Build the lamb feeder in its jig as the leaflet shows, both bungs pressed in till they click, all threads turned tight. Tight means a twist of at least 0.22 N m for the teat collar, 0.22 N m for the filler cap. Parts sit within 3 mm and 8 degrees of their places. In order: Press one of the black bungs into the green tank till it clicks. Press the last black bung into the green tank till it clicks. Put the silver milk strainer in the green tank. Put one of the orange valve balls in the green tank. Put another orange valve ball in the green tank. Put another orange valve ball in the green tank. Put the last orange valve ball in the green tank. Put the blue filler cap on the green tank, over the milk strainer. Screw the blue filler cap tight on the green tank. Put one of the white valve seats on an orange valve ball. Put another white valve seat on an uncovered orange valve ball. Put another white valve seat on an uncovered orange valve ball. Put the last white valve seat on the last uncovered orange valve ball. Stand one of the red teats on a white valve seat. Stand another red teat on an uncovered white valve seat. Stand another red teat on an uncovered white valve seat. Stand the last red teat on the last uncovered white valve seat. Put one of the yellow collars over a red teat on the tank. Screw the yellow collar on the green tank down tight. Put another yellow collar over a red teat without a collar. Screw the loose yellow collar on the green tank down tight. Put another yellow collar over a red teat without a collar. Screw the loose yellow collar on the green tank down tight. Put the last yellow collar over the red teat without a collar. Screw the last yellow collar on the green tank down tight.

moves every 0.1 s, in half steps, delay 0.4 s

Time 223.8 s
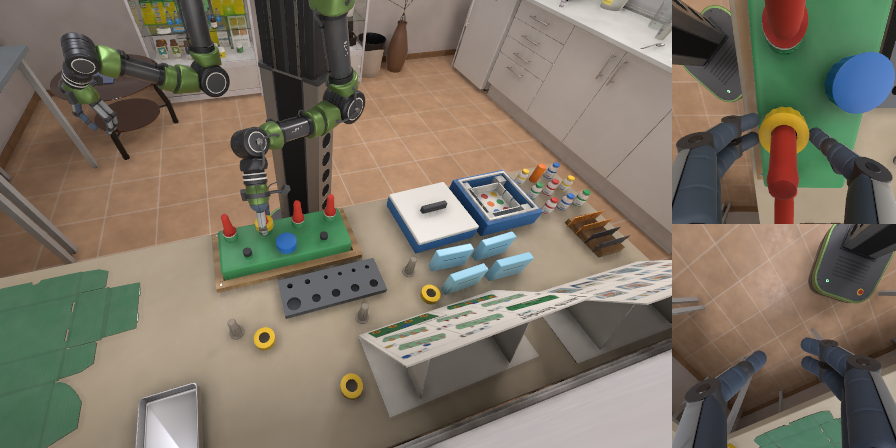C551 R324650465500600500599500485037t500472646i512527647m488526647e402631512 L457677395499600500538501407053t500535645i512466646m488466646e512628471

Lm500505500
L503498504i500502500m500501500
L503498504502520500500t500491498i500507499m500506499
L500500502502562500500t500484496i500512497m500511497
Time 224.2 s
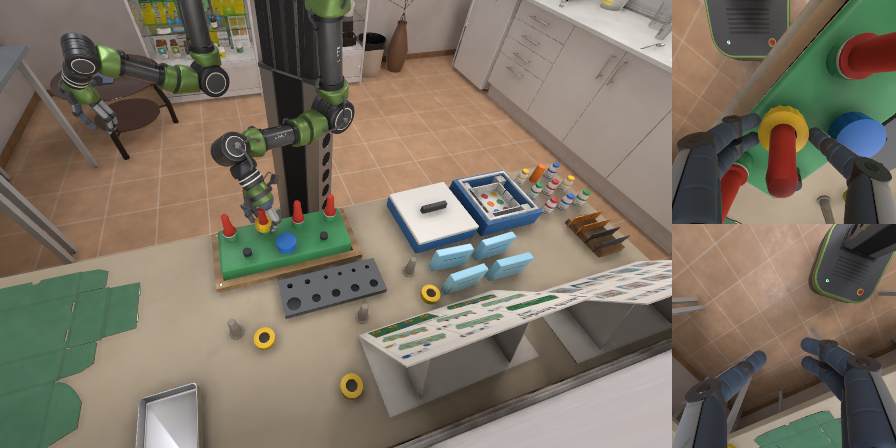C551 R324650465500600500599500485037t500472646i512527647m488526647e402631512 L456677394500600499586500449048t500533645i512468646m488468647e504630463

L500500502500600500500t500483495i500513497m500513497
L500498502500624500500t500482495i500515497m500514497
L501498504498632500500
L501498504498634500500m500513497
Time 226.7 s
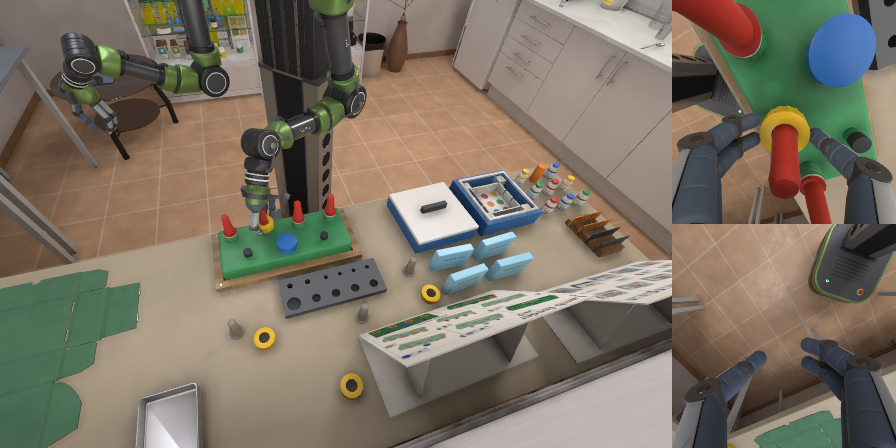C551 R324650465500600500599500485037t500472646i512527647m488526647e402631512 L456678395500600501497501400052t500535645i512466647m488467646e515627475

L500498502500400498500t500496501i500505500m500505500
Lt500495500i500505500
Lt500499500i500501500m500500501
L503498504502498500500t500494498i500504499m500503499
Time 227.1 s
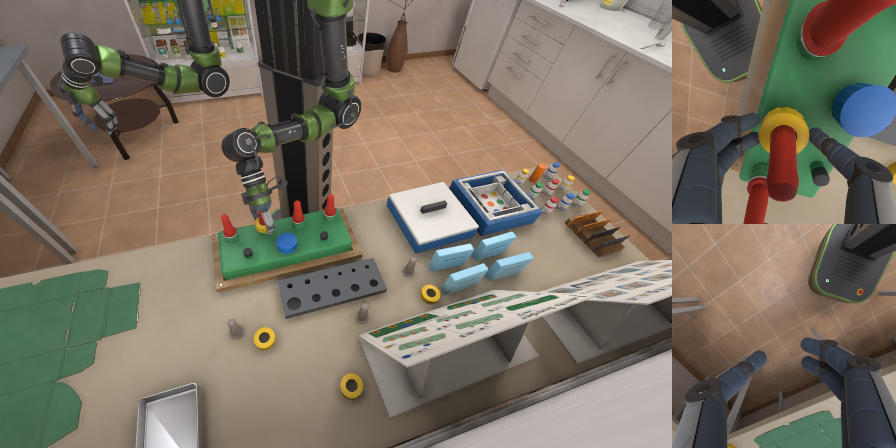C551 R324650465500600500599500485037t500472646i512527647m488526647e402631512 L457678395499600500567500426052t500535645i512465647m488467646e507630465

L500498502502534500500t500487497i500509498m500509498
L500500502502576500500t500482495i500513497m500513497
L500500502500610500500
L500498502500626502500t500482495i500514497m500513497
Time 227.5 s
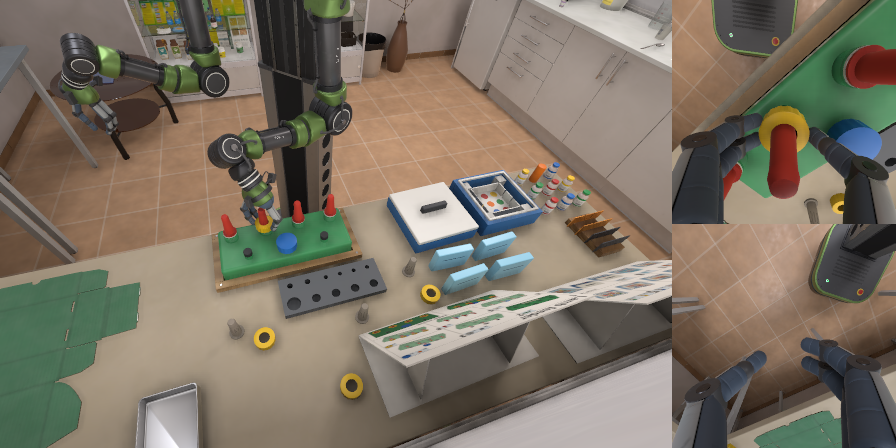C551 R324650465500600500599500485037t500472646i512527647m488526647e402631512 L457677395500600499588499452048t500533646i512468647m488469647e504630462

L500498502498632502500
L500498502498632502500
L500498502498632500500
L500498500498628502500t500485496i500513497m500512497
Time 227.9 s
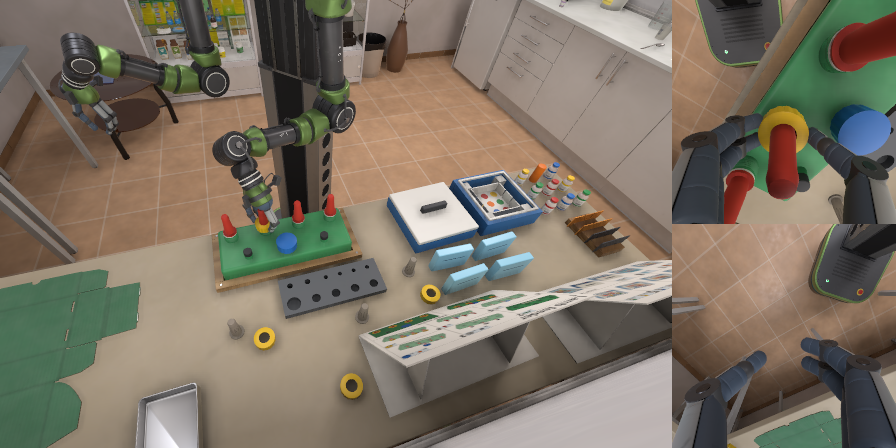C551 R324650465500600500599500485037t500472646i512527647m488526647e402631512 L457678395500600501562500421044t500531645i512470646m488471646e510629468

L500498500496602503500t500493499i500506499m500505499
L500498500496564503500t500501500i500499500m500499500
L500498500496530503500t500502500i500498500m500498500
Lt500503500i500498500m500498500
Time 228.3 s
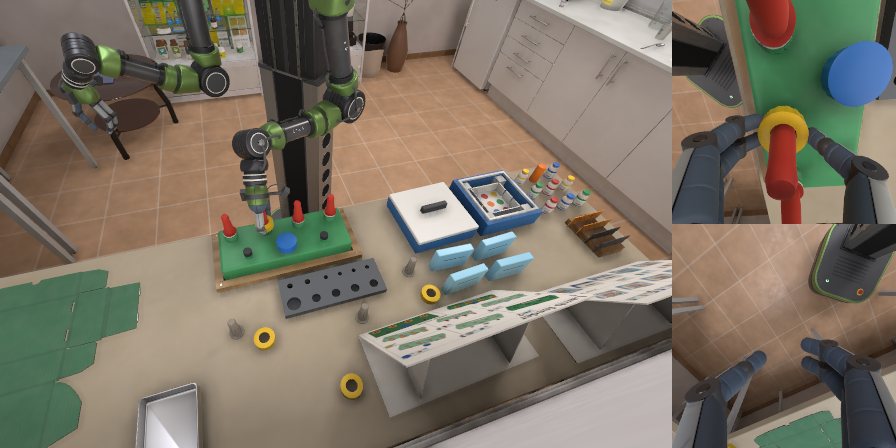C551 R324650465500600500599500485037t500472646i512527647m488526647e402631512 L456678395501600502491502400044t500531645i512470646m488471646e515626477

L502498500500474502500t500503500i500498500m500498500
L502500500500434500500t500502500
L502500500500398500500
L500498500498378500500m500498500
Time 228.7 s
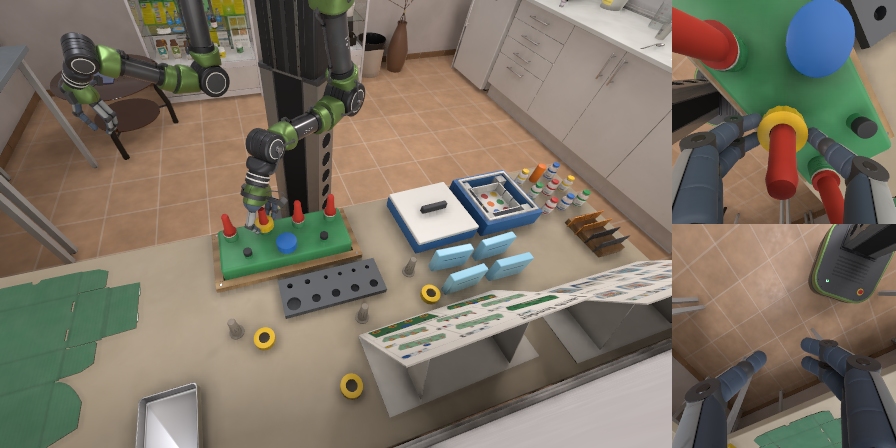C551 R324650465500600500599500485037t500472646i512527647m488526647e402631512 L456678395500600500456500410048t500533645i512467647m488468646e514625481

L500496500498368500500
L502498500498364498500t500501500
L502498500500362498500t500501501
L502498500500362498500
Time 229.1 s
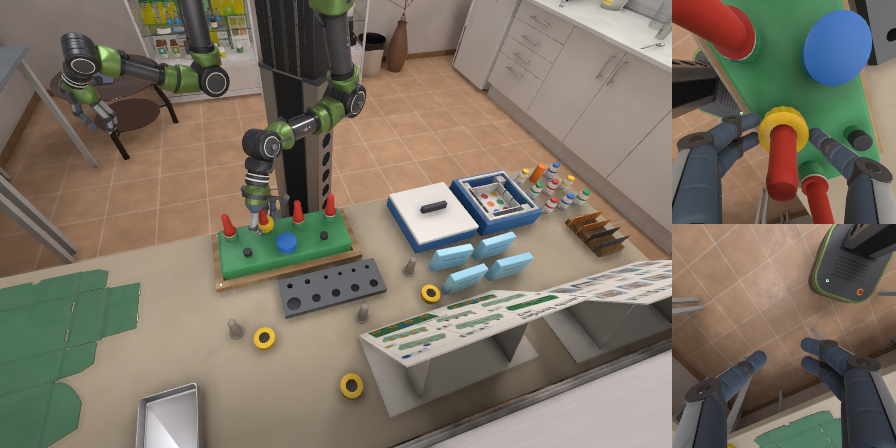C551 R324650465500600500599500485037t500472646i512527647m488526647e402631512 L457678395500600501491501400051t500535645i512466646m488467646e515627476

L502498502500386498500t500496500i500505500m500505500
L502498502t500495500
Lt500495500i500505500
Lt500498500i500502500m500501500
